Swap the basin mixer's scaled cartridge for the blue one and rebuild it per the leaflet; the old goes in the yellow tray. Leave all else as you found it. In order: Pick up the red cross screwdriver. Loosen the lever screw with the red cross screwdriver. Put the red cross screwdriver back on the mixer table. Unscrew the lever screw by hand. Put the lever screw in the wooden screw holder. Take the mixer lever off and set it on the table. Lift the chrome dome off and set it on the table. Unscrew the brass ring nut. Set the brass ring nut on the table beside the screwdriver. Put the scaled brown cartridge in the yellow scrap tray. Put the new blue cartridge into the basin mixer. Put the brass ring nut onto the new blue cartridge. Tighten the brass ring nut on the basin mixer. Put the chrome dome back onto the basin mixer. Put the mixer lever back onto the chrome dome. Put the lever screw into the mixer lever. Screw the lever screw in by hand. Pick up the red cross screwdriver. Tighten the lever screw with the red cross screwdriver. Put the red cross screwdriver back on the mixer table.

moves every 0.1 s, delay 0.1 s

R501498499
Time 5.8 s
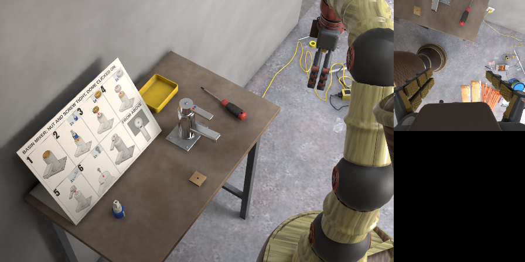C554 R586790512500600500527500596132e581678416

B501495500
B504483500
B508469500
B511459500
B511457500
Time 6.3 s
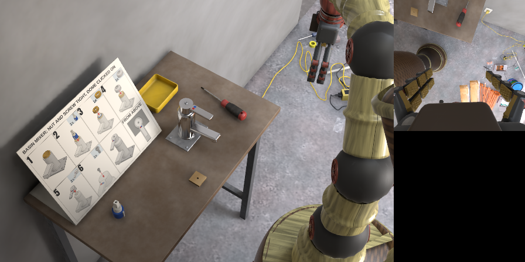C554 R586790519500600500527500596132e581678423

B509464500
B505479500
hold
hold
hold
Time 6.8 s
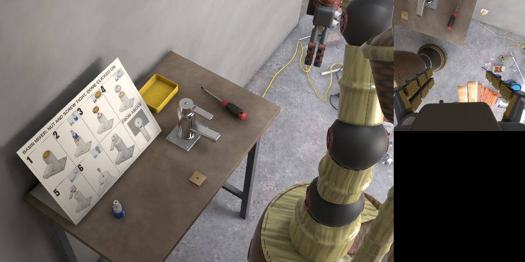C554 R586790532500600499527500596132e582678435

hold
hold
hold
hold
hold
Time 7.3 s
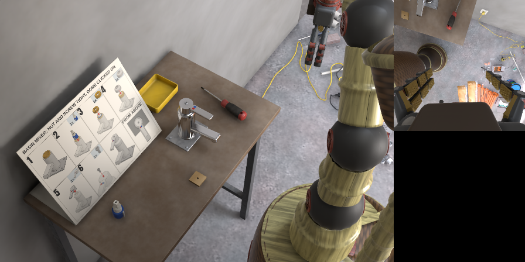C554 R586791533500600499527501596132e582678437

R494498498500500500460
R485500501500501500460
R469502503501502502460
R457504503503504503500
R447509502505506505500
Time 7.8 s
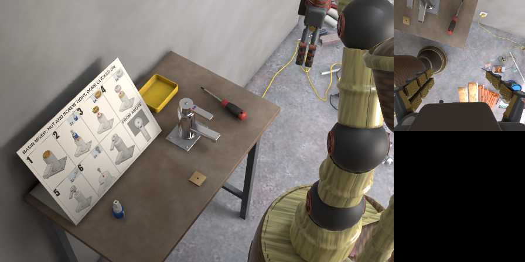C554 R578791533499600500529500596131e580679437

R444514502507508508460
R446522502508510510460
R450528503508511511460
R455536503507511511460
R459542503507511512460
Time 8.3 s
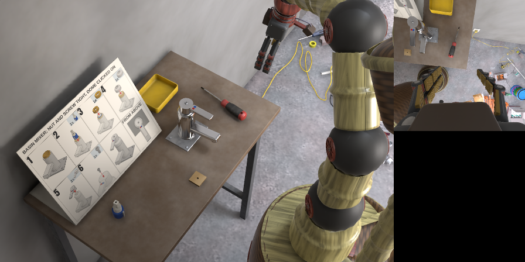C554 R551802535488598512544494590092e575680437

R466548502507511512500
R471551501507511512500
R478553500507511512500
R483555500507510512500
R490556500506509512500
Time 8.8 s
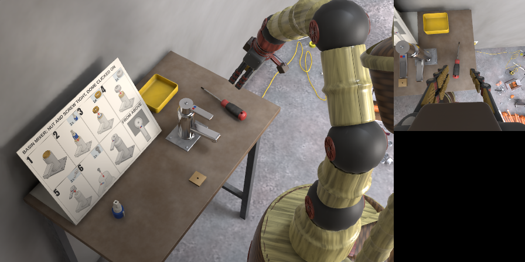C554 R535827537473593526561495579055e570687445

R494555500505508511500
R498548500504506508500
R499540499503504505500
R500528500
R501518499
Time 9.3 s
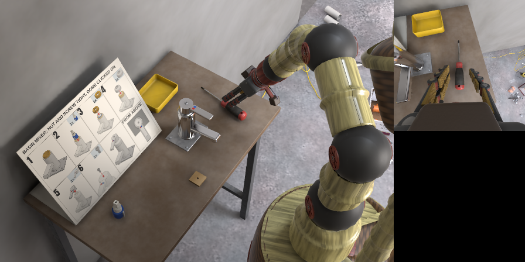C554 R532852537464587534570500572055e570707450

R502507499
R502501498
hold
hold
hold
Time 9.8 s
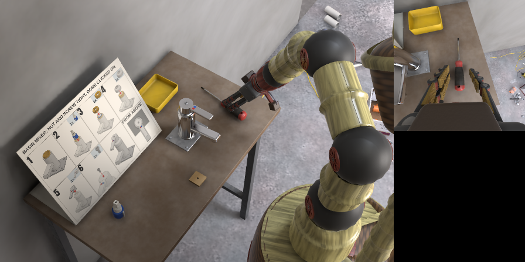C554 R532856537464587535570500572055e570712450

R500499499
hold
R500497498
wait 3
R501505499
R500513499
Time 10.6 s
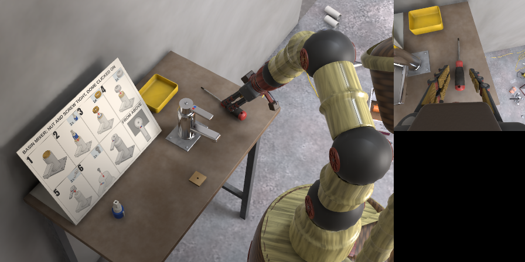C554 R532855537464587535570500572055e570712450

R500521498
R500523498500501500467
R501519498
R501511499
R501503499
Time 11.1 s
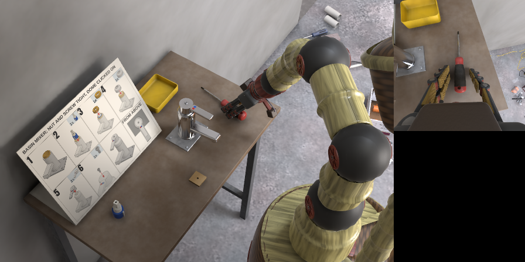C554 R532865537465587534570500571055e569720453

hold
hold
hold
hold
hold
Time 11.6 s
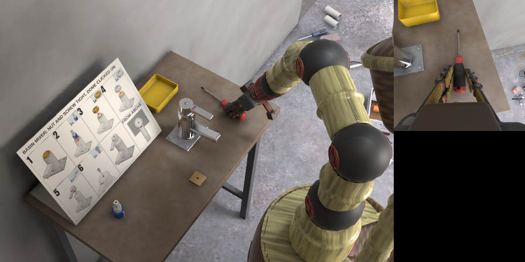C554 R532867536465587535570500571033e569721453

hold
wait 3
R501497499
hold
hold
hold
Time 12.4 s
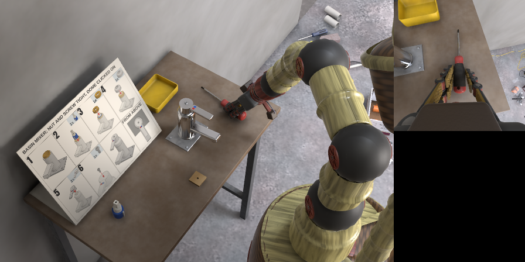C554 R532866537465587535570500571032e569721453

R501492499
R501484499
R501469499500499499500
R500458497500497497500
R500451498499493493500
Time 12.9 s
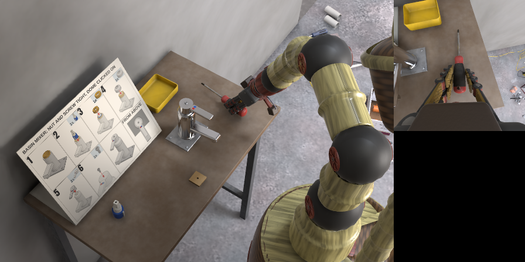C554 R532859537465587535570499572032e570716451

R499453497498490488500
R498458498497487485500
R497462497497486484500
R498463496496485483500
R497460495496483481500
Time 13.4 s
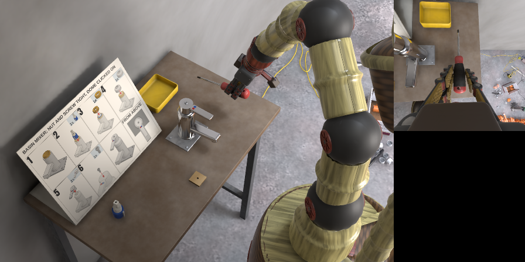C554 R531838536479594527553488584032e565693453

R497456495495481480500
R495454495495479479500
R494453494496479478500
R491454493497479478500
R488454492498479478500
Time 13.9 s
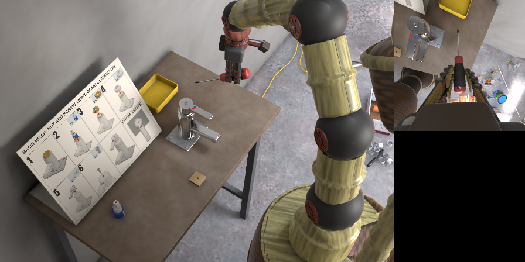C554 R528816533505598517516482597032e560684447

R485456490500479478500
R483459489502479478500
R480462488504480478500
R479466487505482478500
R477471487505483478500
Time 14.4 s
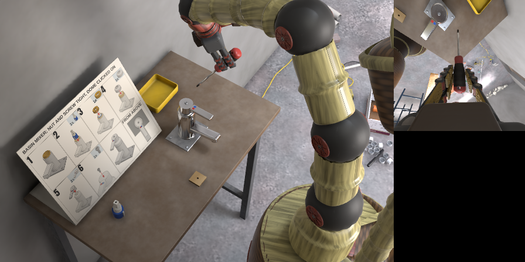C554 R520797529534590526475482595032e552681439

R475475487505484479500
R473480486505485479500
R472483484504486478500
R470487482503487478500
R468491481503489480500
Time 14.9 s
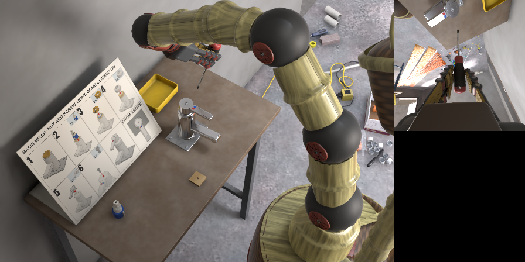C554 R506786522555571544445490583032e541683434

R466496481503491484500
R468501482502494488500
R475507485501496492500
R484510490
R494511495
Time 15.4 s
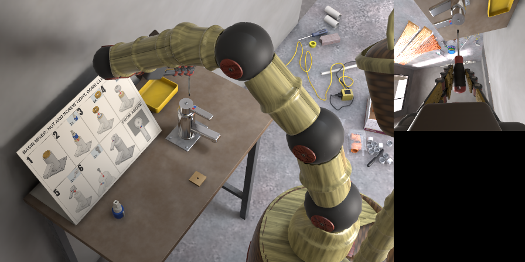C554 R491787514563556554435501576032e525690433

R499507498
hold
hold
hold
R498503499
R497507499
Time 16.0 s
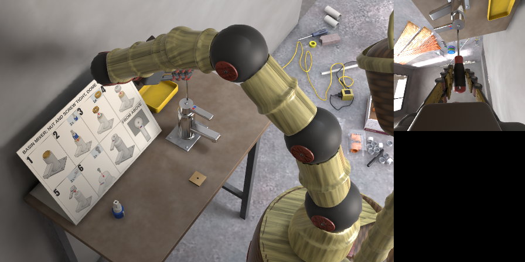C554 R490790513563556554435501576032e523692433

R497509499
R499506499
R501503498
hold
hold
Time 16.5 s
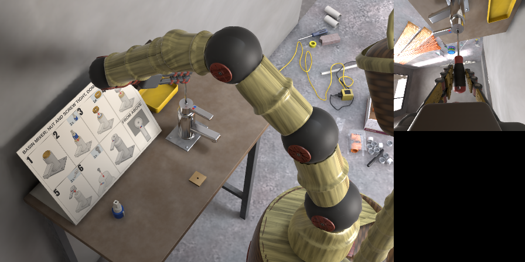C554 R489794513563555554435501576032e520694434

hold
R502499499500496501500
R502499499500491501500
R503500498500484501500
R503500498500479500500
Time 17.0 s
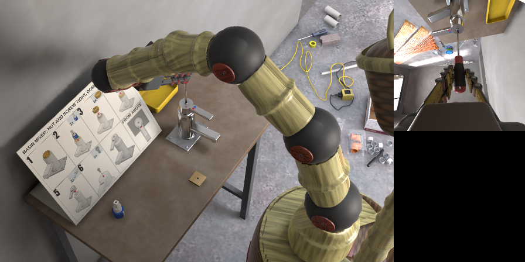C554 R489794513560555558430500572032e522692432

R504500498499475500500
R504499498499473500500
R504499498499473499500
R504499498499474499500
R504499499498474498500
